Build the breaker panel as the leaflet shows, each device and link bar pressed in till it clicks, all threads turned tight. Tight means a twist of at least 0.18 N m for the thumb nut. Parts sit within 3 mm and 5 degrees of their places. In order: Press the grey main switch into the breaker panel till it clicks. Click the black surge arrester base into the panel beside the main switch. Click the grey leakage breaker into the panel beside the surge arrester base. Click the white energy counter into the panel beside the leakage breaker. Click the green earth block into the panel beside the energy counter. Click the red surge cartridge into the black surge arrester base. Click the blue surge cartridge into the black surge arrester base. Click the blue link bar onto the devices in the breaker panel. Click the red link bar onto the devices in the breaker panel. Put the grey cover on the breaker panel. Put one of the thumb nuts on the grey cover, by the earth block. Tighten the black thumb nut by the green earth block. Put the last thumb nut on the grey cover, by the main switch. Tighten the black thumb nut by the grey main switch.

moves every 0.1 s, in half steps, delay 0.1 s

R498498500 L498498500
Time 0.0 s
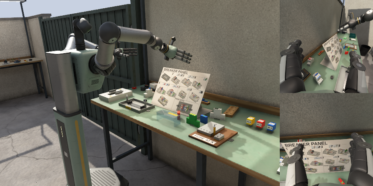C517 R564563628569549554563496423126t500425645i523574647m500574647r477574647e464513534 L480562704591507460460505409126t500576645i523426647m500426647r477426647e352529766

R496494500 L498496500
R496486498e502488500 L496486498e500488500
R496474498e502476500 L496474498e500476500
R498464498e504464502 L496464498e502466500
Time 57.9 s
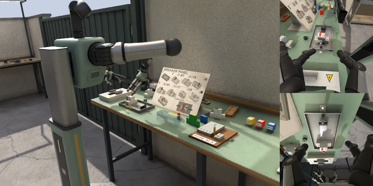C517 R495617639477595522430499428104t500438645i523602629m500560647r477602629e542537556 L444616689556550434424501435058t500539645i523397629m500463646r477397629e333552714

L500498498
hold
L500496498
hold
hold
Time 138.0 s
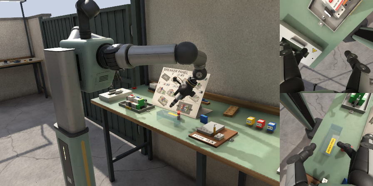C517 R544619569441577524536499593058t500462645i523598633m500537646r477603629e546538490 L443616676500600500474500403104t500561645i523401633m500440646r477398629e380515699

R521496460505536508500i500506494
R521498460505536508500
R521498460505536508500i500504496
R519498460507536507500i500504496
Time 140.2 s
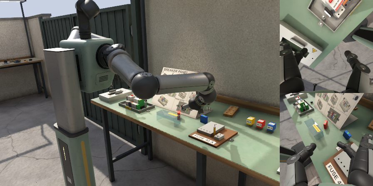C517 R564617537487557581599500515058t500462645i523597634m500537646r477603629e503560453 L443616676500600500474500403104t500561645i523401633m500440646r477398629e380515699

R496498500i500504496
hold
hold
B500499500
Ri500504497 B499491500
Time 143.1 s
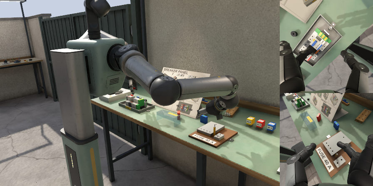C517 R580617519487557581599500516058t500462645i523603629m500537646r477603629e519559433 L486618638519598496479500402076t500550645i523401633m500456646r477398629e415516679

L585506438494494478500t500496500m500501500
L585506438496496480500t500495500i500497498m500516498r500502502
L585506438496496478500t500502500i500496496m500501500r500499500e576516477
L585504438496494478500t500499500
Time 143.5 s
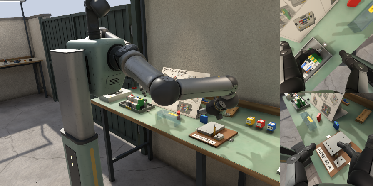C517 R580617519487557581599500516058t500462645i523603629m500537646r477603629e519560433 L503620626532595495483500401068t500546645i523401632m500460646r477398629e432519676

L583504439496494478500t500498500i500498498m500498501
L583506437496496478500t500496500m500497501
L585506436498496478500t500497500m500498500
L585506438498494478500
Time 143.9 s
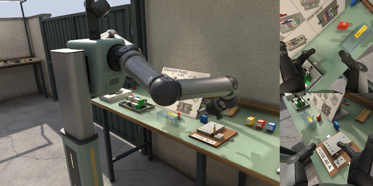C517 R580617519487557581599500516058t500462645i523603629m500537646r477603629e519560433 L525621611548588494487500401066t500544645i523398629m500461647r477398630e448524670

L585506438498494478500
L583508439498494478500e566530450
L579514441498496478500
L570522448498496480500
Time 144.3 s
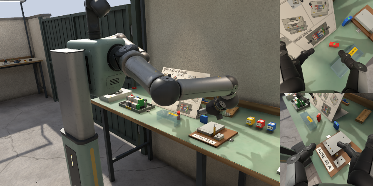C517 R580617519487557581599500516058t500462645i523603629m500537646r477603629e519560433 L545623598561579495492500400067t500543645i523398629m500459646r477398630e463531660

L541530468499496486500
L513532489499498490500
L498522500
hold
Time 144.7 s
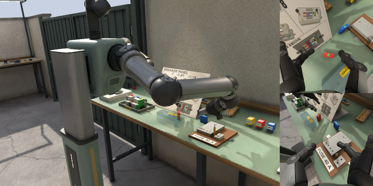C517 R581617518487557581599500516058t500462645i523603629m500537646r477603629e519560433 L553629592568574496494500400067t500543645i523398629m500459646r477398630e470539654

hold
hold
hold
hold
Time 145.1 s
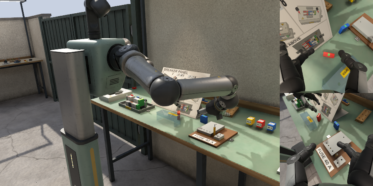C517 R580617519487557581599500516058t500462645i523603629m500537646r477603629e519560433 L553630592568573496494500400067t500543645i523398629m500459646r477398630e470540654

hold
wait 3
L496498502
hold
hold
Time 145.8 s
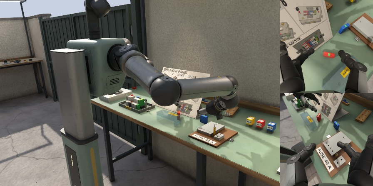C517 R580617519487557581599500516058t500462645i523603629m500537646r477603629e519560433 L553630592568573496494500400067t500543645i523398629m500459646r477398630e470540654

hold
L498498496501500508500
L499496492501500516500
L501496488502502524500
L499502488503502530500
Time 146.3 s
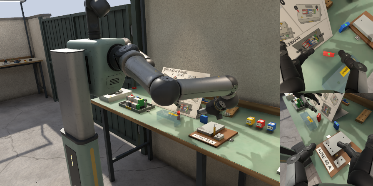C517 R580617519487557581599500516058t500462645i523603629m500537646r477603629e519560433 L553630592565576496493500400067t500543645i523398629m500459646r477398630e471539652

L497518490502500526500
L497536492502500520500t500498500m500502500r500499499
L496550498t500495500m500504500
L498550500t500491499i500502502m500514498r500501500
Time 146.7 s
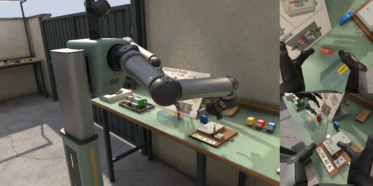C517 R580617518487557581599500516058t500462645i523603629m500537646r477603629e519560433 L553634589548588497493500400066t500543645i523398629m500459646r477398630e477539645

L496544500500500500500t500499500i500499500m500501500r500499499
L498530500t500497500m500504500
L496516500t500501500m500496501r500496496
hold
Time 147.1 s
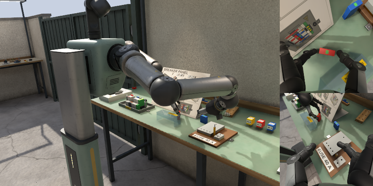C517 R580617519487557581599500516058t500462645i523603629m500537646r477603629e519560433 L553644589547588497493500400056t500538645i523397629m500465646r477400632e478544644

hold
Lt500498500m500502500r500497498
L498498500t500495500m500506500
L498500500t500491500m500509500
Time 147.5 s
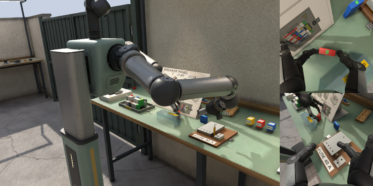C517 R580617519487557581599500516058t500462645i523603629m500537646r477603629e519560433 L553644589547588497493500400056t500538645i523398630m500464646r477399631e478545644

Lt500489500m500511500
Lt500495499i500499499m500507499r500501500
Lt500484496i500502501m500523493r500504504
Lt500472490i500504504m500541481r500506505
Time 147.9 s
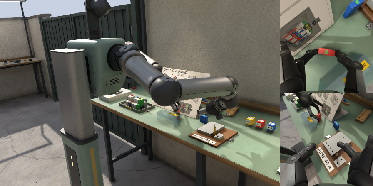C517 R580617519487557581599500516058t500462645i523603629m500537646r477603629e519560433 L553645589547588497493500400041t500531645i523398630m500472647r477398630e478545644

Lt500464484i500506505m500549471r500506505
Li500506505r500507506
Lt500465484i500506505m500548472r500505504
Lt500466485i500506504m500547473r500503502
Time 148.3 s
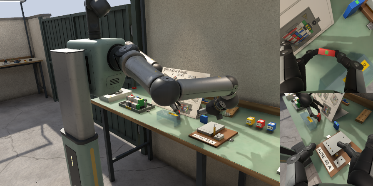C517 R580617519487557581599500516058t500462645i523603629m500537646r477603629e519560433 L553645589547588497493500400037t500529644i523405636m500474646r477408638e478545644

Lt500467486m500547474r500503502
Li500503502
Lt500468487i500504503m500546475r500502501
Li500505503r500502501
L496494500i500502501r500503501
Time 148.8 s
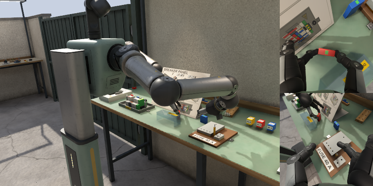C517 R580617519487557581599500516058t500462645i523603629m500537646r477603629e519560433 L553645589547588497493500400037t500529644i523411640m500474646r477411640e478545644

L496470500i500499499r500504502
L496444500i500501500r500505502
L496424500500496500500r500506503
L494416503500488500500i500504502r500505503
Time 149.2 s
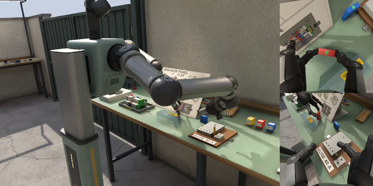C517 R580617519487557581599500516058t500462645i523603629m500537646r477603629e519560433 L553639589547588496492500400037t500529644i523414641m500474646r477415642e477541645

L487426509500476500500i500504502r500505502
L479446514500468500500
L472460521500464500500i500504502
L466472529500462500500
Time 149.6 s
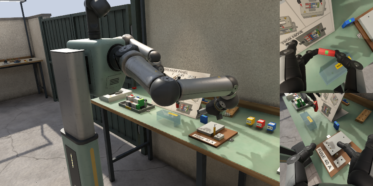C517 R580617519487557581599500516058t500462645i523603629m500537646r477603629e519560433 L550624591547588504508500400037t500529644i523418643m500474646r477422645e477532645

L461482536500462500500
L459492536500464500500e501474490
L459496534500464500500e503464484
L459498534500462500500e502462482
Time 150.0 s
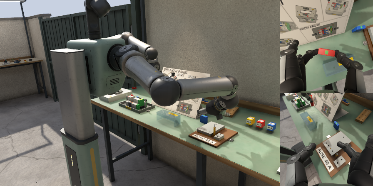C517 R580617519487557581599500516058t500462645i523603629m500537646r477603629e519560433 L543620598544588516536499407037t500529644i523420645m500474646r477422645e476528644

L459498536500462500500e502456478
L459498538500462500500e502452474
L459498536500462500500e502460476
L459498536500464500500e500468478
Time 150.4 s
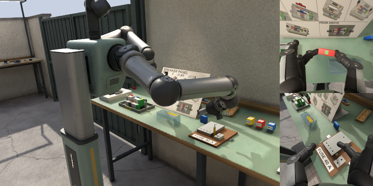C517 R580617519487557581599500516058t500462645i523603629m500537646r477603629e519560433 L534620607538588528560499420037t500529644i523420645m500474646r477422645e476518640

L459498538500462500500e499478486
L461498536500464500500e499480486
L459500536500462500500e499476484
L459498536500462500500e499482488
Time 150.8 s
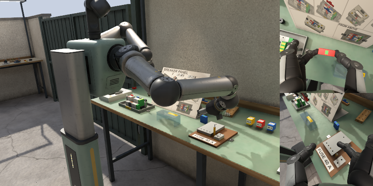C517 R580617519487557581599500516058t500462645i523603629m500537646r477603629e519560433 L526620615529588537580499440037t500529644i523420645m500474646r477422645e475512638

L459498536500462500500e497478488
L459498538500464500500e495480492
L461498538500464500500e494492503
L461498538500464500500e493500511
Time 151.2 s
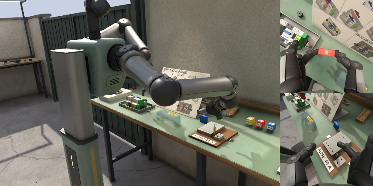C517 R580617519487557581599500516058t500462645i523603629m500537646r477603629e519560433 L518620622519588543592499462037t500529644i523420645m500474646r477422645e474507636

L459500538500464500500e494488501
L459500538500462500500e492484501
L459498538500462500500e491494509
L461498538500464500500e489492509
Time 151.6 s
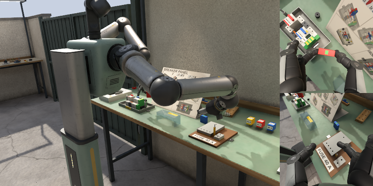C517 R580617519487557581599500516058t500462645i523603629m500537646r477603629e519560433 L509620631504588547600499492037t500529644i523420645m500474646r477422645e472505637

L461498538500464500500e490484503
L459498538500462500500e489490511
L459498540500462500500e486500523
L459500540498464502500e483506530
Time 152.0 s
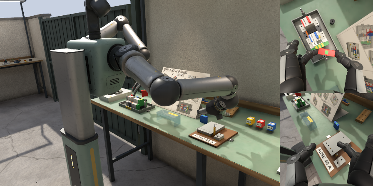C517 R580617519487557581599500516058t500462645i523603629m500537646r477603629e519560433 L500620639491588546598499520037t500529644i523420645m500474646r477422645e469503640

L459500540500464500500
L461498538500464500500
L459498538500462500500
L459500540500462500500
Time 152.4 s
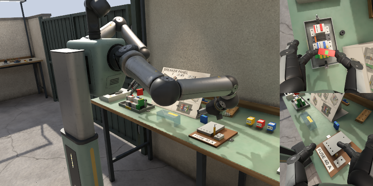C517 R580617519487557581599500516058t500462645i523603629m500537646r477603629e519560433 L492620647479588542589500546037t500529644i523420645m500474646r477422645e464504647

L459500538500464500500
L463502533500468500500
L474504524500476500500
L485504513500484500500
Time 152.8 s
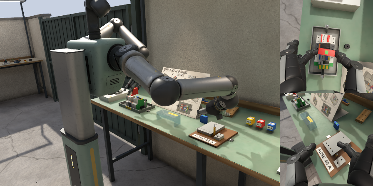C517 R580617519487557581599500516058t500462645i523603629m500537646r477603629e519560433 L484620654469588535575500566037t500529644i523420645m500474646r477422645e459506655

L492502505
hold
hold
hold
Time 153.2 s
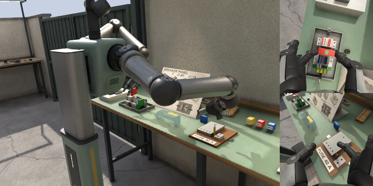C517 R580617519487557581599500516058t500462645i523603629m500537646r477603629e519560433 L482621657466588532568500573037t500529644i523420645m500474646r477422645e457507656

hold
L498522498498500502500
L498544496496500502500
L496548496
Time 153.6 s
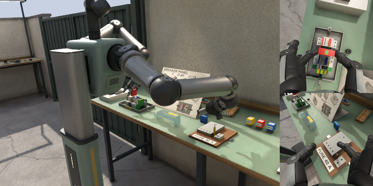C517 R580617519487557581599500516058t500462645i523603629m500537646r477603629e519560433 L482625657465588531568501573037t500529644i523420645m500474646r477422645e458509656

L496538498e518524494
L498520498500500500500e513512493
hold
hold
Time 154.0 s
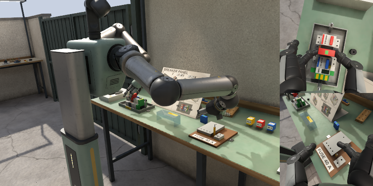C517 R580617519487557581599500516058t500462645i523603629m500537646r477603629e519560433 L482632656464588531568502573037t500529644i523420645m500474646r477422645e462514656

hold
L496498502
hold
hold
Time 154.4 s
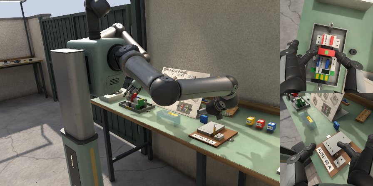C517 R580617519487557581599500516058t500462645i523603629m500537646r477603629e519560433 L481631656464588531568502573037t500529644i523420645m500474646r477422645e461514656

hold
L493508507
L487516515
L489520513
L494518505
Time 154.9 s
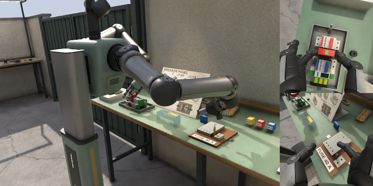C517 R580617519487557581599500516058t500462645i523603629m500537646r477603629e519560433 L480634658464588531568502573037t500529644i523420645m500474646r477422645e461515657

L496510500500500502500
hold
hold
hold
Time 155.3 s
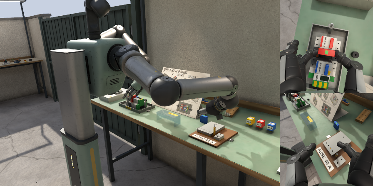C517 R580617518487557581599500516058t500462645i523603629m500537646r477603629e519560433 L480636658463588531568503573037t500529644i523420645m500474646r477422645e462517657

hold
L496506500
L496512500
L496518500
L496520500
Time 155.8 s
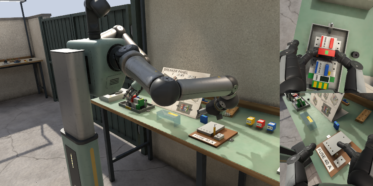C517 R580617518487557581599500516058t500462645i523603629m500537646r477603629e519560433 L480636658464588531568503573037t500529644i523420645m500474646r477422645e462518657

L496522500
L496524500
L496518500
hold
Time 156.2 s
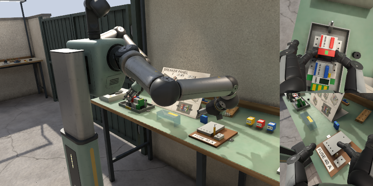C517 R580617518487557581599500516058t500462645i523603629m500537646r477603629e519560433 L480638659463588531568502573037t500528644i523420645m500473646r477422645e463520657

hold
L496512500
L496504500
L496500500
L498496500
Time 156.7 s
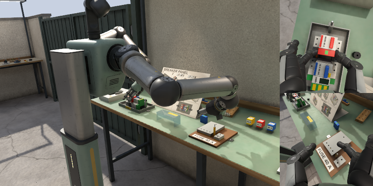C517 R580617519487557581599500516058t500462645i523603629m500537646r477603629e519560433 L480638659463588531568503573037t500528644i523420645m500473646r477422645e463520657

L498494500
hold
hold
hold
hold
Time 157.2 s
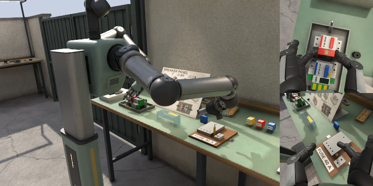C517 R580617519487557581599500516058t500462645i523603629m500537646r477603629e519560433 L480638658463588530568503573037t500528644i523420645m500473646r477422645e462519658

L498498500500502498500t500483495m500526491
Lt500500499m500501500
Lt500501500m500500501
L498498500500500500500m500499500
Lt500501500
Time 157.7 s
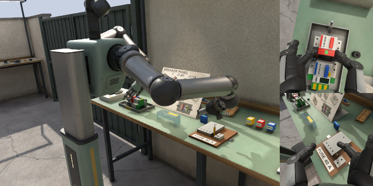C517 R580617519487557581599500516058t500462645i523603629m500537646r477603629e519560433 L480638658464588531568503573040t500530644i523420645m500472647r477422645e462519658

L496498500i500498499m500500499r500498499
Lt500505500i500497499m500496499r500497499
Lt500510500i500487493m500492499r500486493
Lt500508501i500484490m500492500r500483491
Lt500505501i500486490m500495501r500484490
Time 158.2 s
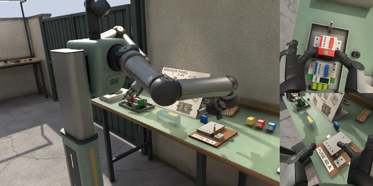C517 R580617519487557581599500516058t500462645i523603629m500537646r477603629e519560433 L480638659464588531568503573049t500534644i523416643m500467646r477418643e462519658

Li500491493r500489492
Li500493494r500493494
L498486498m500501500r500494495
L498464498i500493494
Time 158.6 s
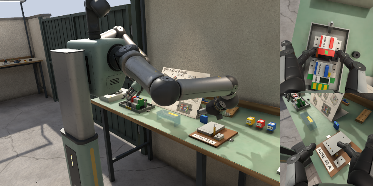C517 R580617519487557581599500516058t500462645i523603629m500537646r477603629e519560433 L480638659464588531568503573059t500539645i523405636m500462647r477402634e462519658

L501442490i500493494
L510428471e496450478
L518434450i500497497e511456465
L530450429e529462445
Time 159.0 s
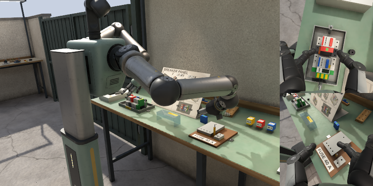C517 R580617519487557581599500516058t500462645i523603629m500537646r477603629e519560433 L481627656464588531568502573058t500539645i523398630m500463647r477398629e460511656

L533468421e540470434
L533476421e541482438
L526482435e530494455
L516488456e521494464
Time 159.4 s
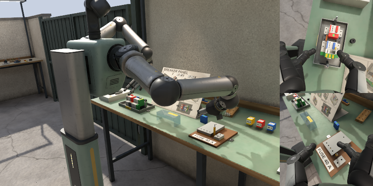C517 R581617518487557581599500516058t500462645i523603629m500537646r477603629e519560433 L489618640464588531569502573058t500539645i523397629m500463647r477398629e467504644

L508492475e514492473
L501496492e507494485
hold
hold
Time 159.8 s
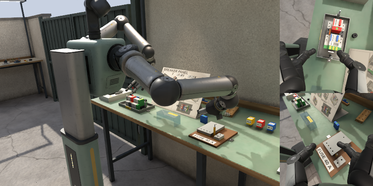C517 R580617519487557581599500516058t500462645i523603629m500537646r477603629e519560433 L492616633464588531568502573058t500539645i523397629m500463647r477398629e470502639

hold
B501499497
B505497487
B510493474
B515490461
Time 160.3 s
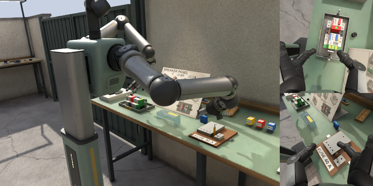C517 R581617517488557581599500514058t500462645i523603629m500537646r477603629e518560432 L493617633465588531569502572058t500539645i523397629m500463647r477398629e472502638

B519487450
B522484440
B525481432
B526480428
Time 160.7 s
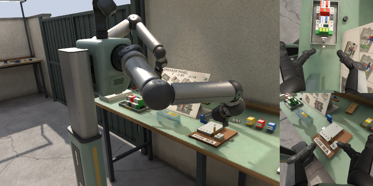C517 R585617497500557582600500500058t500462645i523603629m500537646r477603629e511560422 L516617624469588536579503561058t500539645i523397629m500463647r477398629e495503632

B527480425
B526480426
B526481428
B524482435
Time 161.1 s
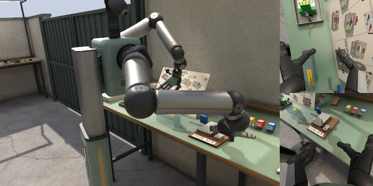C517 R586617465518557580597500477058t500462645i523603629m500537646r477603629e496560409 L547617605478588542591503542058t500539645i523397629m500463647r477398629e528502618

B520485444
B517488452
L494498503 B513491463
B509494477
